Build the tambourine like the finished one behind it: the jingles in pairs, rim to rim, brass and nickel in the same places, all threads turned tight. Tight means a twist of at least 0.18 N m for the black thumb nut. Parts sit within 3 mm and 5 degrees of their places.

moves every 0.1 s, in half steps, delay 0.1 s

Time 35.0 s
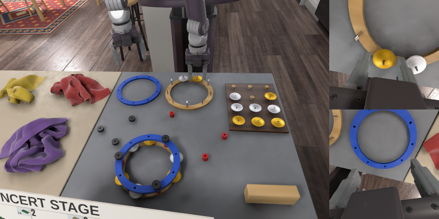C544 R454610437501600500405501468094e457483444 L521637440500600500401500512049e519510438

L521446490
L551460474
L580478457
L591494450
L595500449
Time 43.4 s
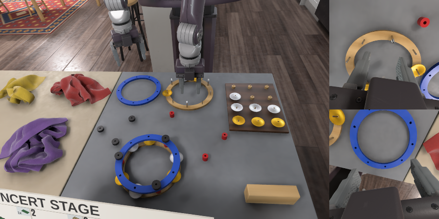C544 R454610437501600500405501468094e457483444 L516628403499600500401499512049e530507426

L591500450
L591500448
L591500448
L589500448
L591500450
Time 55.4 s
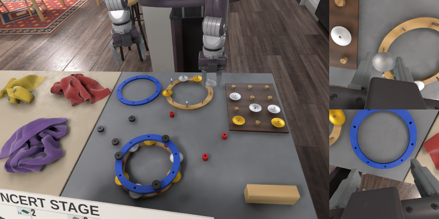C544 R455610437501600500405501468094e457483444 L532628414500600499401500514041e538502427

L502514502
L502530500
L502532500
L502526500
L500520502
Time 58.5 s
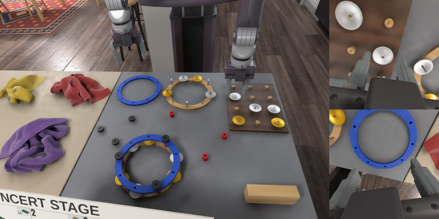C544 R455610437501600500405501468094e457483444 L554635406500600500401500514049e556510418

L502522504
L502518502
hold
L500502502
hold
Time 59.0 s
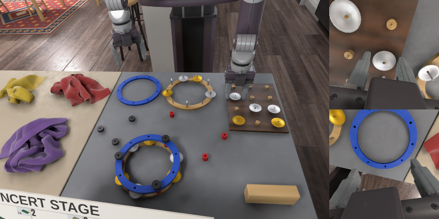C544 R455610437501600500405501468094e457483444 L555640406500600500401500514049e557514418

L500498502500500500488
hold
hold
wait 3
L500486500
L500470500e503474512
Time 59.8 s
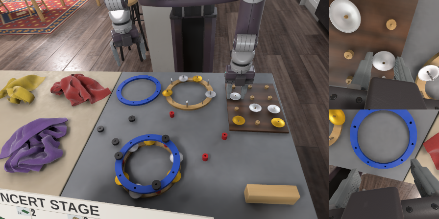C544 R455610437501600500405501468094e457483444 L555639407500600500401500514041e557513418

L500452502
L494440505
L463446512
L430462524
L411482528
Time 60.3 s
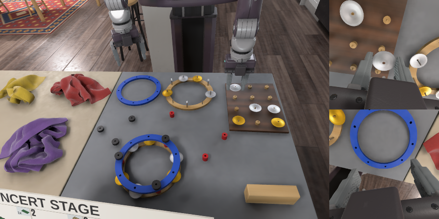C544 R455610437501600500405500468094e457483444 L549627408500600499401501514041e551501424

L409498528
L434514524
L463520514
L483514508
hold
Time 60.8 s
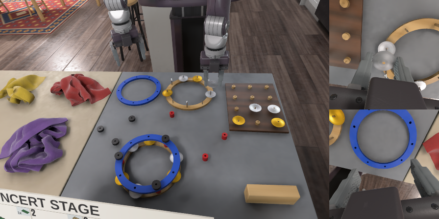C544 R454610437501600500405501468094e457483444 L532628413501600500401501514041e539503427

hold
hold
L500516502
L500530502
L502532502
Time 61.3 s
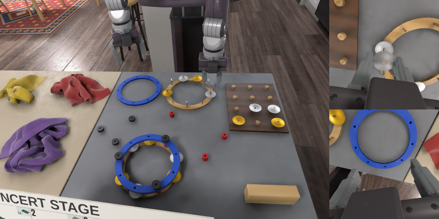C544 R454610437501600500405501468094e457483444 L532631414501600500401500514041e538506426

L502526502
L502524502
L500522502
L500518502
L500514502500500500510
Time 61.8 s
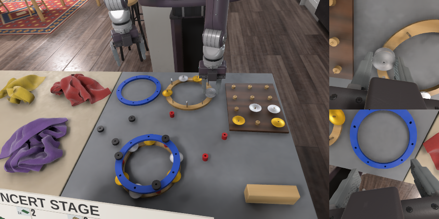C544 R454610437501600500405501468094e457483444 L532638414500600500401500514041e537513425

L502508502500500500508
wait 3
L500498502
hold
hold
L500484502
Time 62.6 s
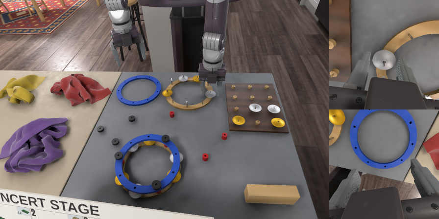C544 R454610437501600500405501468094e457483444 L532640414500600500401500514049e537514425

L502470500
L506458499
L513450492500498500500
L540460475500486500500
L566478458500470500500
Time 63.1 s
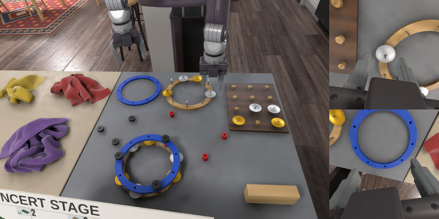C544 R454610437501600500405501468094e457483444 L534630412500600500401500512049e542504425

L579490449500464500500
L583498448500464500500
L581500449500462500500
L579500449500462500500
L579504449500464498500
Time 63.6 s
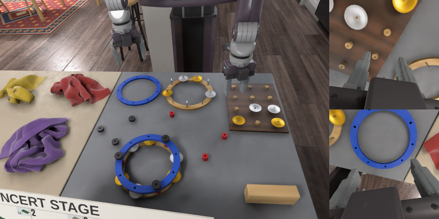C544 R455610437501600500405501468094e456483444 L555629398499600500402499479049e560505419

L575510453498464498500
L551518468498462498500
L526524485500464498500
L509516495500480498500
L502504500
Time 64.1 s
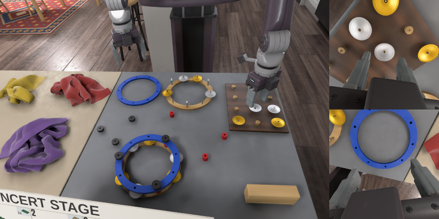C544 R455610437501600500405501468094e457483444 L569633389500600500414500448049e568512416

hold
L500498502498500500500
hold
hold
L498514500
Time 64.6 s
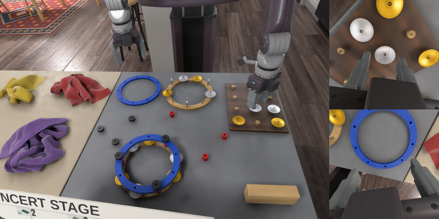C544 R455610437501600500405501468094e457483444 L569633389500600500415500448049e569511416

L498526498
L498526498
L500520502
hold
hold
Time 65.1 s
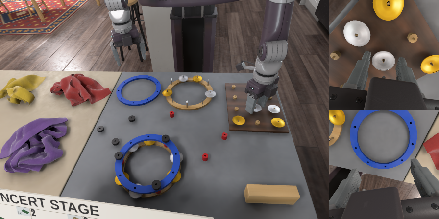C544 R455610437501600500405501468094e457483444 L569639388500600500415500448049e568517415

L500498502
L500500502500500500488
hold
hold
hold
L500486502
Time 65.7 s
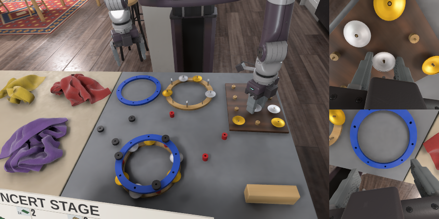C544 R455610437501600500405501468094e457483444 L569639389500600500415500448041e568517415

L498468502
L498448502
L490436503
L455446511
L418464519
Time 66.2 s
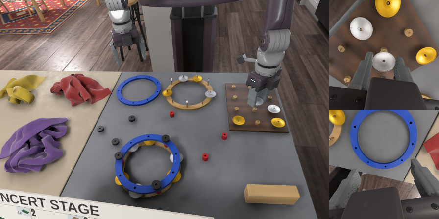C544 R455610437501600500405501468094e457483444 L566627389500600499415499448041e565505418

L398482524
L392494524
L390500524
L390502524
L392502526
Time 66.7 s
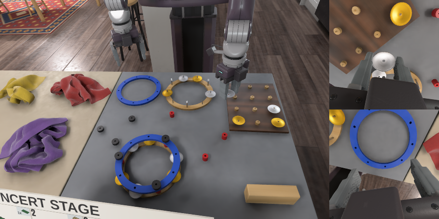C544 R454610437501600500405501468094e457483444 L538624395501600500415501448041e544503422

L392502528
L390500526
L390500524
L392502526
L398502524
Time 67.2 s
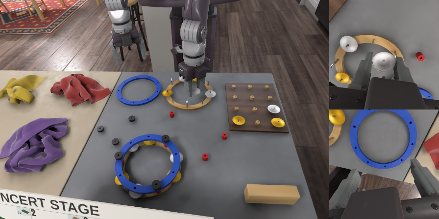C544 R454610437501600500405501468094e457483444 L509625402501600500415501448041e525506430

L424512519
L453518511
L479514506
hold
hold
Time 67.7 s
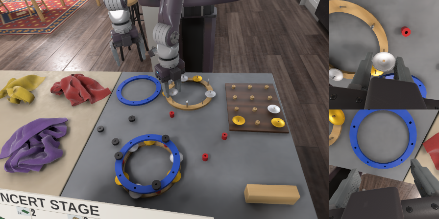C544 R454610437501600500405501468094e457483444 L494628405500600500415500448041e518511433

hold
L500514502
L500530504
L500532504
L500526502
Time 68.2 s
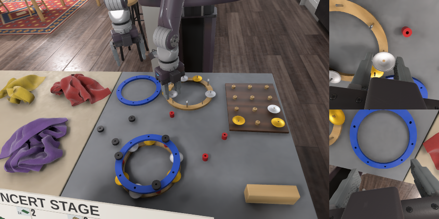C544 R454610437501600500405501468094e457483444 L493632406500600500415500448041e517516432

L502518504
L502516504
L502518502
L502522500
L502520500
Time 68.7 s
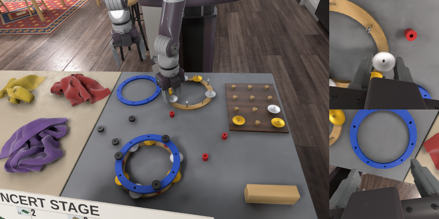C544 R454610437501600500405501468094e457483444 L493638406500600500415500448041e517521431

L502514502500500500510
L502506502500500500508
hold
hold
hold
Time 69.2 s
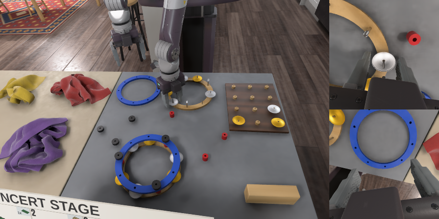C544 R454610437501600500405501468094e457483444 L493641406500600500415500448049e517523431

hold
L502484502
L502468502
L506452501
L516444498
L547454491
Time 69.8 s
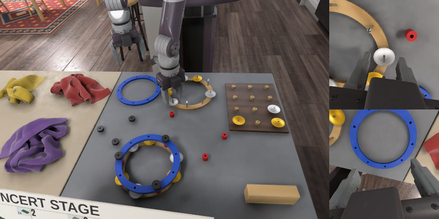C544 R454610437501600500405501468094e457483444 L494633406500600500415500448049e518514432

L581472485
L598486481
L602496480
L603500482
L603500482
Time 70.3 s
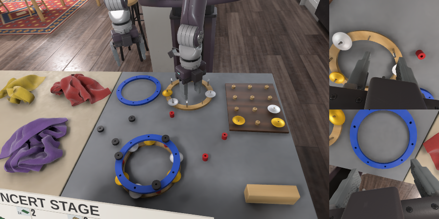C544 R454610437501600500405501468094e456483444 L517628401500600500415500448049e534507425

L602500480
L604500480
L602500480
L602500480
L602500480
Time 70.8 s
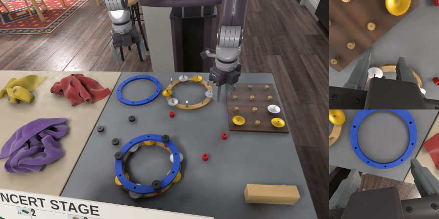C544 R455610437501600500405501468094e456483444 L545628395499600500415500448049e553506419

L602500480
L602500480
L602502480
L600506481
L593512482
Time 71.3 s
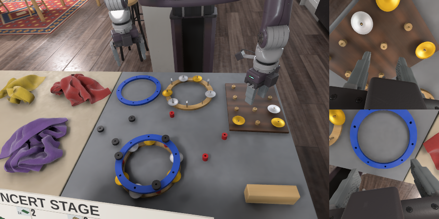C544 R455610437501600500405501468094e456483444 L572629389499600500415500448049e573509417

L565522487
L534528494
L512520499
hold
hold
